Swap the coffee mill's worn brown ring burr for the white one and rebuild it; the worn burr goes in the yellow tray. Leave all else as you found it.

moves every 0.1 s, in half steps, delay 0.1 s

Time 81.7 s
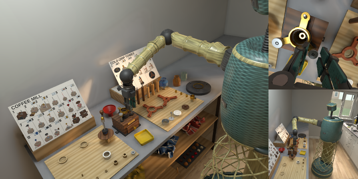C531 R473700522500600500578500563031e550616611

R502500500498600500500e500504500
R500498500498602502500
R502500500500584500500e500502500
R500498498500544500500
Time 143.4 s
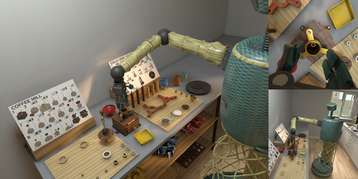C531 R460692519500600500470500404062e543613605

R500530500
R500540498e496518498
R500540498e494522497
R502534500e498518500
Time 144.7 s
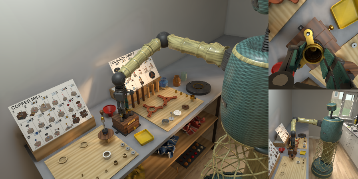C531 R460703520500600500470500404050e542618604

R500496498
R502482500
R502466500
R500450498
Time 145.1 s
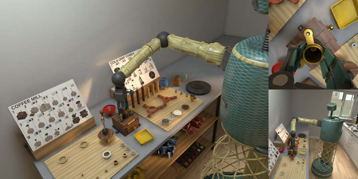C531 R460702520500600500470500404051e542617604

R500438496e504480502
R493420487e497476494
R479412474e484468480
R454434449e455470451
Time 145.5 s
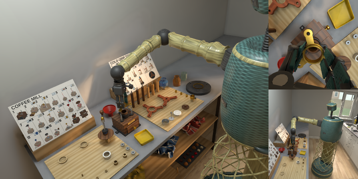C531 R460689519500600500470500404051e543613605

R433464423e434480429
R422488410e424488414
R422496408e424496406
R424498410e432502407
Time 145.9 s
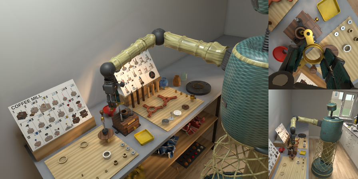C531 R447679504501600500471500404051e530608590

R422496410e435504402
R420498408e439506398
R420500408e442506391
R422500410e448508389
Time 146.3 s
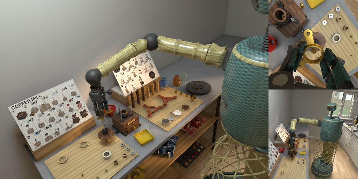C531 R430679485501600500470500404051e515609569

R422498410e454512384
R422504410e457516376
R424518412e462522371
R436548426e472538388
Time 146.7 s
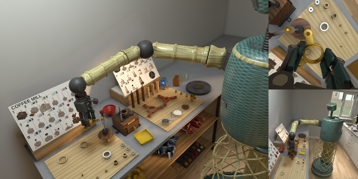C531 R413680466502600500470500404051e504612543

R452580445e478554408
R471604471e488562445
R487614489e493564473
R498620498e497564486
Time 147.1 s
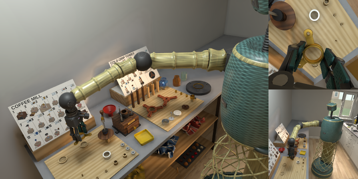C531 R402695454501600500470500404051e500622522

R500620502e501564490
R500614502e503562488
R500604502e502558484
R500580502e505546487
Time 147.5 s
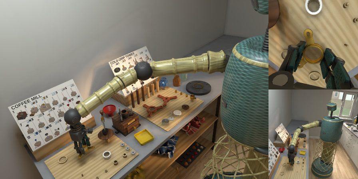C531 R402720453501600500470500404051e499636518

R500556504
R500534502
R502524502
R500510500
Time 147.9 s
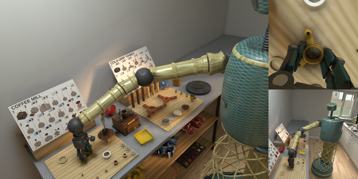C531 R402734453500600500470500404051e500644515

hold
hold
hold
hold
R502500500500500500510
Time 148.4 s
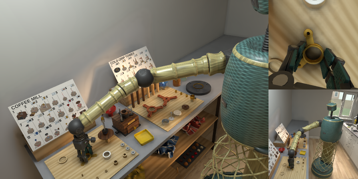C531 R402735453500600500470500404051e500644515

hold
hold
hold
R500496500
R500482500
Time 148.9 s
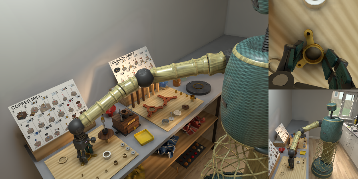C531 R402735453500600500470500404061e500644515

R500462500
R500432500e498464518
R500410500e501452524
R502394500e498444522
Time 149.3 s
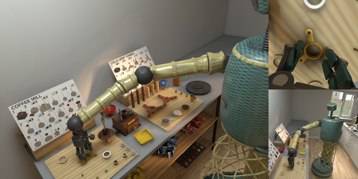C531 R402727453500600500470500404061e500640518

R502386500e500436518
R502382500e502436516
R505384506e504436520
R520394522e509440545
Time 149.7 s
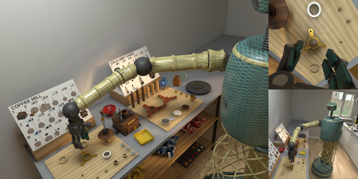C531 R402703453499600500471500404061e500626522

R536406540e516440573
R555436565e523452600
R569466579e531468617
R576490588e540484627
